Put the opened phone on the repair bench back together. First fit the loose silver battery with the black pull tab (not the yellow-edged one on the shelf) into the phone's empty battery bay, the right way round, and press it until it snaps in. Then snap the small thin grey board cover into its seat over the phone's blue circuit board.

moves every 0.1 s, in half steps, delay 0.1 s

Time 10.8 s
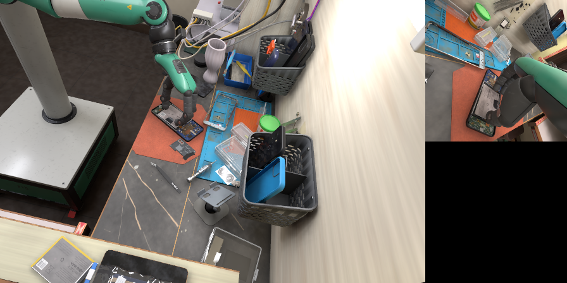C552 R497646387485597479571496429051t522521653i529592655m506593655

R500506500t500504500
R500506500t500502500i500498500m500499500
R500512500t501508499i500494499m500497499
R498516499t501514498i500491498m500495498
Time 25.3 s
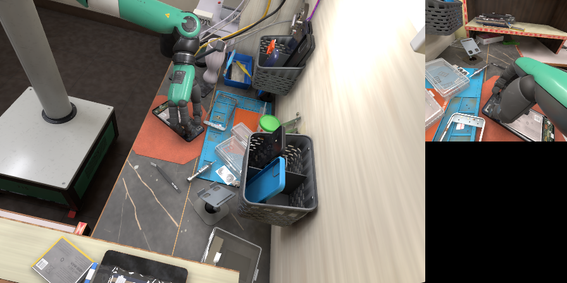C552 R512646377536590474456492410028t522533653i530583655m506582653

hold
Rm500504503
Rm500504504
Rm500505504
R500512500t499496500i500504500m499509504
R500494500t500490500i500509500m499517504
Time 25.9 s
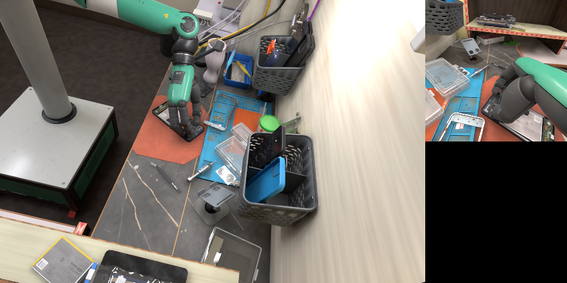C552 R512646377536590474457492410028t522533653i530583655m506581653

R498472499t500486500i500514500m499523503
R493444502t500488500m500520500
R485424507i500507500m501504498
R474420512500500500500m501496498
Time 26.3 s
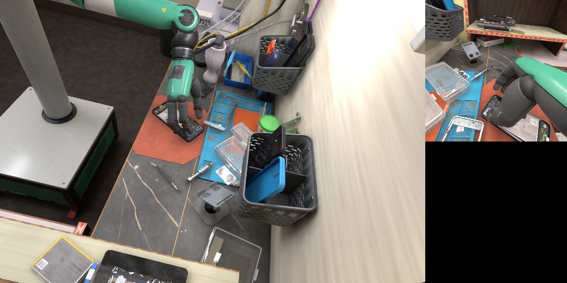C552 R511637377537590475457493410061t521519653i530597655m505605656

R467426516
R467440516
R472452513m500499500
R480466508m500499500
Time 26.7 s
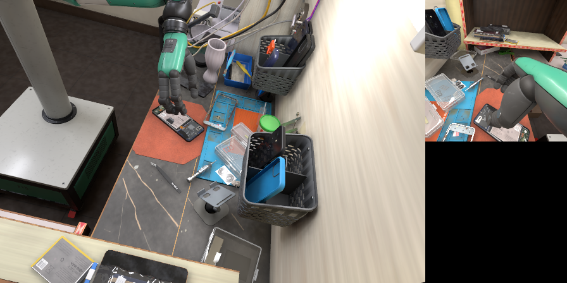C552 R504622380537589475458493410061t521518653i530598655m506599655

R487480506
R495490502
hold
hold
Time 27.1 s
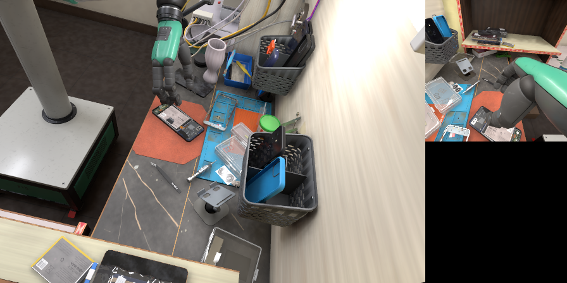C552 R502618381537590475458493410060t521517653i530598655m506598655

hold
hold
hold
hold
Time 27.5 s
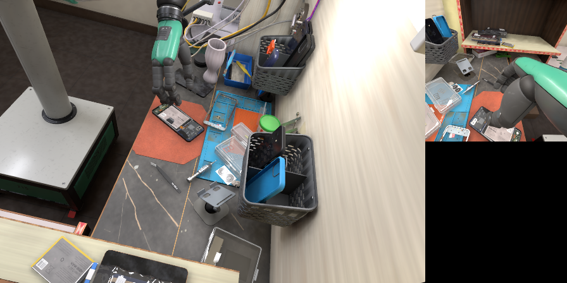C552 R502618381537590475457492410060t521517653i530598655m506598655

hold
hold
hold
hold
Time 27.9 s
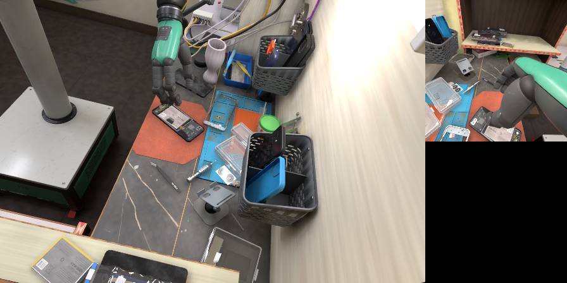C552 R502618381537590475457492410060t521517653i530598655m506598655

done
